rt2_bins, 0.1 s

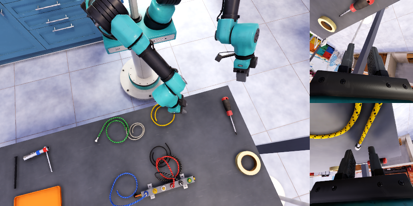R 676 106 890, 19 51 -84, -93 38 2, 30. L 645 369 1060, 51 13 -85, -63 73 -27, 30. Camera 906 -84 1769, -32 6 -95, 25 97 -2

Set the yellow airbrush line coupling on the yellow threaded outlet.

0 128 130 123 129 126 128 174 128 128 128 128 128 128 173
